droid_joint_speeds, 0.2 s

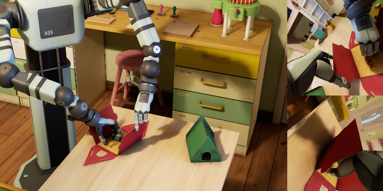R joints 66 14 98 65 48 -6 -159, 519 54 15, 29 12 -95, -29 96 3, 31, tips 12 18 104, 18 62 105, 3 61 105, -10 62 102. L joints 118 2 -7 89 -30 0 -37, 577 156 99, 0 0 -100, -76 65 0, 55, tips 13 7 104, 13 -85 105, 5 -37 62, -8 -34 55. Torso joints 747. Base. Camera 1829 -471 1046, -77 39 -51, 45 89 1

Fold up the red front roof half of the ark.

[0.00, 0.00, 0.00, 0.00, 0.00, 0.00, 0.00, 0.58, 0.000, 0.000, 0.000, 0.000, 0.000, 0.000, 0.000, 0.000, 0.000, 0.000, 0.000, 0.000, 0.04, 0.02, -0.09, 0.13, -0.35, -0.11, -0.51, 0.33, 0.000, 0.000, 0.000, 0.000, 0.000, 0.000, 0.000, 0.000, 0.000, 0.000, 0.000, 0.000, 0.000, 0.000, 0.000, 0.00]
